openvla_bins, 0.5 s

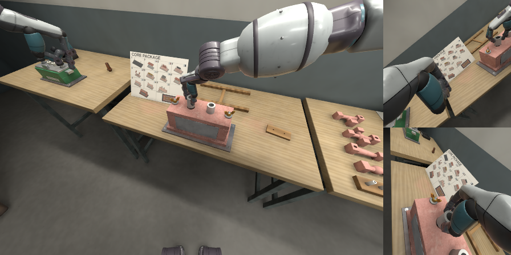R -6 -142 628, 0 62 79, -42 -72 56, 29, tips 22 32 153, 30 80 155, 6 82 154. L -467 -239 488, 1 63 78, -50 68 -54, 0, tips 30 -54 100, 26 -60 154, 8 -55 93. Base. Head 0 51. Camera 615, 0 -63 -78

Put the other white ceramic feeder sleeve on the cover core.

128 134 136 128 128 128 31 128 128 128 128 128 128 128 128 128 128 128 128 128 128 128 0 128 128 128 128 128 128 128 128 128 128 128 128 128 128
